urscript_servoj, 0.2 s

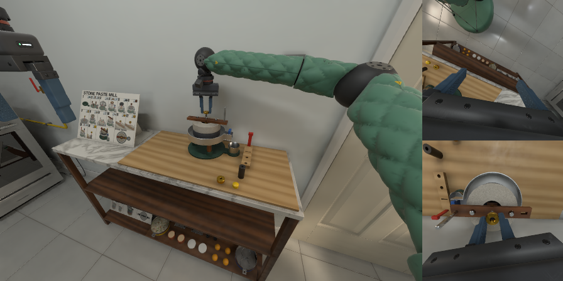R joints 109 18 -92 86 -73 95 -112, 796 73 226, 0 0 -100, -1 100 0, 27. L joints 156 74 -108 135 136 -110 66, 376 347 354, 0 0 -100, 0 100 0, 110. Torso joints 443. Camera 150 10 446, 86 5 -51, 6 -100 0
servoj([1.9003, 0.3197, -1.5997, 1.4950, -1.2697, 1.6607, -1.9620]) # right
rq_move(193) # right
servoj([2.7227, 1.2951, -1.8767, 2.3487, 2.3696, -1.9120, 1.1486]) # left
rq_move(0) # left
set_torso([0.443])

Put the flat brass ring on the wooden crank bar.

servoj([1.8947, 0.3210, -1.6019, 1.4992, -1.2747, 1.6559, -1.9595]) # right
rq_move(255) # right
